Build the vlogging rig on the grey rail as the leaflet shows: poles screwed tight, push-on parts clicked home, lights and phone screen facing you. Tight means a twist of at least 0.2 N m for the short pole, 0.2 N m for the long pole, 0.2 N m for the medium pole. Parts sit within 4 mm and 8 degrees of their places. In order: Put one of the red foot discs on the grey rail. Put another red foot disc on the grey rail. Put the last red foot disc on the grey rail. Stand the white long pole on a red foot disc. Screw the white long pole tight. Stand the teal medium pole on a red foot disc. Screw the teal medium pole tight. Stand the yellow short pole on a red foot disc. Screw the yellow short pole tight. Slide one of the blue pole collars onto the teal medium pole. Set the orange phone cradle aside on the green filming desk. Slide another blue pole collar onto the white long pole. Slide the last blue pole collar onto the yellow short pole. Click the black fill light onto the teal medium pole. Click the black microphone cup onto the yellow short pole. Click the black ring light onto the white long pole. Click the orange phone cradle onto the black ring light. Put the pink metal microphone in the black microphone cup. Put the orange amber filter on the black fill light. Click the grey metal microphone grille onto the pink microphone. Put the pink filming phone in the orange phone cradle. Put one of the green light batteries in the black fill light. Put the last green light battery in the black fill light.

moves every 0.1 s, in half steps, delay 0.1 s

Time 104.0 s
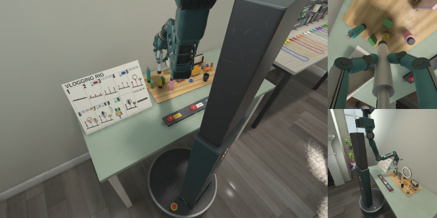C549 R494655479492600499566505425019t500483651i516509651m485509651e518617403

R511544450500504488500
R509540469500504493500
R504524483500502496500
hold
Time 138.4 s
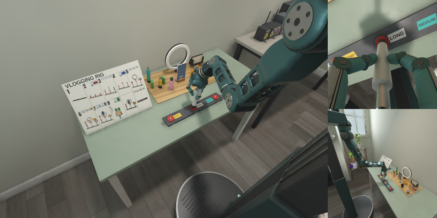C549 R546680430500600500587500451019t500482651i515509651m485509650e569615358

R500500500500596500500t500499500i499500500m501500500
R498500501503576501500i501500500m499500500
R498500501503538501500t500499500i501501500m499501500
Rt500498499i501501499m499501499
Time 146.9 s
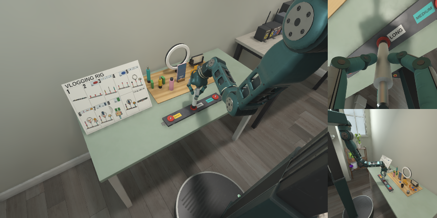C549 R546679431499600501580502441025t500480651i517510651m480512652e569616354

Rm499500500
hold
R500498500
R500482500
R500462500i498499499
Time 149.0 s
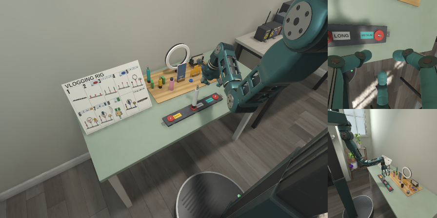C549 R571663440536587534590458511043t500470653i526515652m474515652e570615357

R519522489491430470500
R520520486489430473500
R520520486486428476500
R518520488485428474500
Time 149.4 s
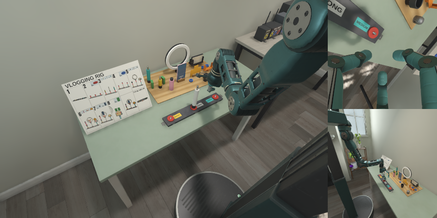C549 R576668438533581548561443555043t500470653i526515652m474515652e571616354

R518522488485428474500
R518526488483430475500
R519522485481430476500
R519514485480428477500
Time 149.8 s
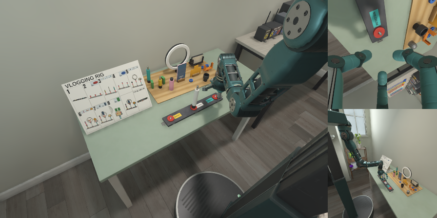C549 R580673435520582553511444582043t500470653i526515652m474515652e572617353

R520506484478428481500
R522500483476430482500
R522492483473430482500
R520486484470430484500
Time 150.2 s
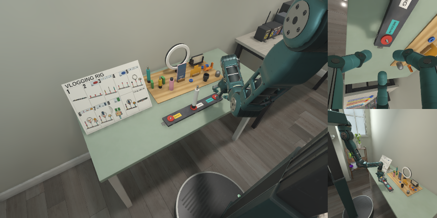C549 R584675431505589546458460582043t500470653i526515652m474515652e573616353

R521478485468432485500
R523472484468432485500
R522468483467434486500
R519466482465438488500
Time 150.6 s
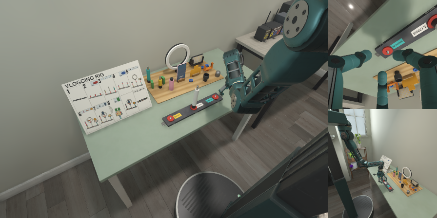C549 R589671427497597525418484554043t500470653i526515652m474515652e573615357

R514468485470448489500
R509476489477462491500
R505488494487480495500
R502496499
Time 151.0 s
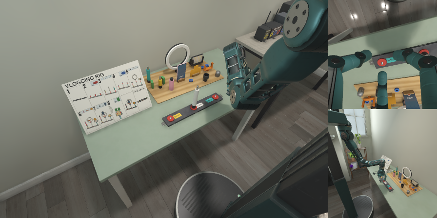C549 R593664423501600501402500519043t500470653i526515652m474515652e573614361

R500500500500498500500
hold
hold
hold
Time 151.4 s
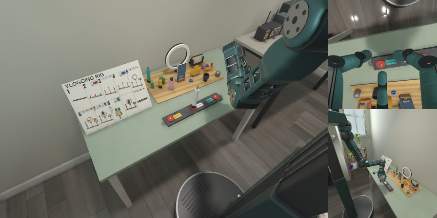C549 R593664423501600500401501517043t500470653i526515652m474515652e573614361

B507500496
B519500489
B533499480
B545499473
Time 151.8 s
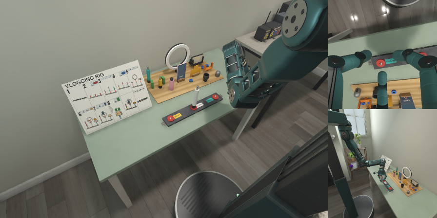C549 R593664425500600501402500518043t500470653i526515652m474515652e571614363

B554498469
R496502505 B558498467
R501500502 B559498467
B554498471
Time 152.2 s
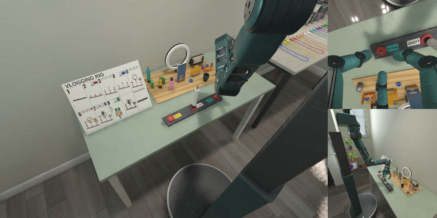C549 R586664441501600500404501527043t500470653i526515652m474515652e560614380

B547499474
B536499481
B524499487
R501498496
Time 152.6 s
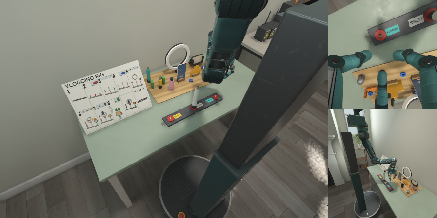C549 R582664456501600500406501535043t500470653i526515652m474515652e551614398

B503500500
B504500501
hold
B508500508
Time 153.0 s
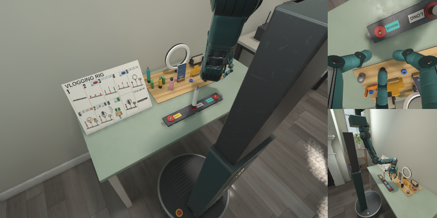C549 R581664458501600500407501536043t500470653i526515652m474515652e549614401

B519500523
B534501541
R493502504 B542502553
B543502553
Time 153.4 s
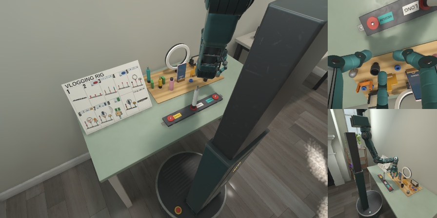C549 R571664465500600500405500530043t500470653i526515652m474515652e542614407

B535501543
B521500526
hold
R515494490
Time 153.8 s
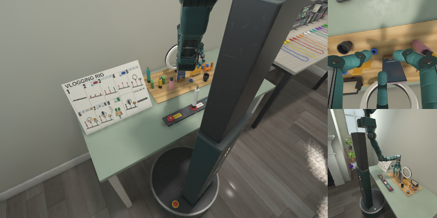C549 R543665480502600499401502517043t500470653i526515652m474515652e525614416

hold
R503500501
hold
hold
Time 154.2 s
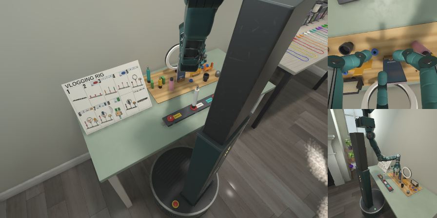C549 R547664478500600500401500517043t500470653i526515652m474515652e526614416

hold
hold
hold
hold
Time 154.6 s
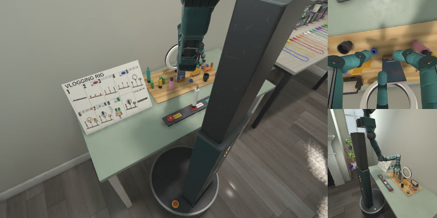C549 R545664479501600500402501517043t500470653i526515652m474515652e526614416

R474500508500482500500
R444500514500464500500
R420498518498446501500
R405498521498434501500
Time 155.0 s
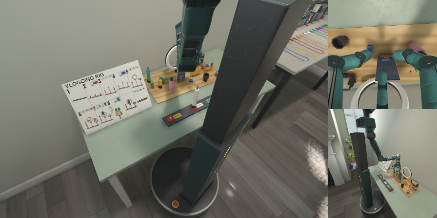C549 R540664480501600500400501504043t500470653i526515652m474515652e524614415

R396498522501428502500
R394498521501428502500
R392498523498426501500
R393496524499426503500
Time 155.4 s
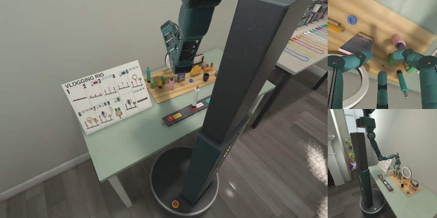C549 R518663485500600500412500453043t500470653i526515652m474515652e518615413

R392496523501426502500
R392498523501426502500
R394500521499426503500
R397502519501428502500
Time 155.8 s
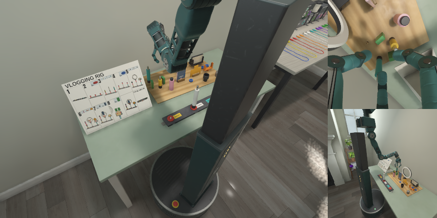C549 R494663490501600499451500413043t500470653i526515652m474515652e511613415

R410508517502438503500
R427516513502450503500
R457526508501470502500
R483530504501488502500
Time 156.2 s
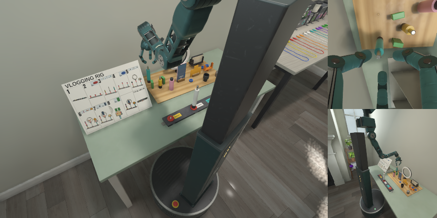C549 R474665494501600500497500400043t500470653i526515652m474515652e506611418

R498520501
R502506499
hold
hold
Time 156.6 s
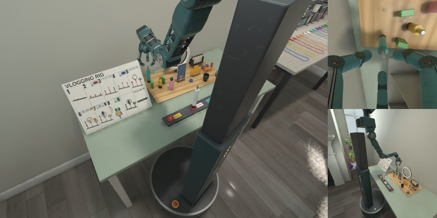C549 R472669494500600500502500400043t500470653i526515652m474515652e505610419

hold
hold
R501500502
hold
hold
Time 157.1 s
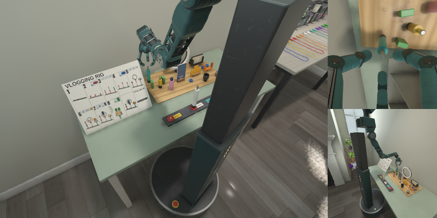C549 R472669494500600500502500400043t500470653i526515652m474515652e505610419

hold
R499518498498500501500
R497540499497498499500
R499554498
R500560500500500500500
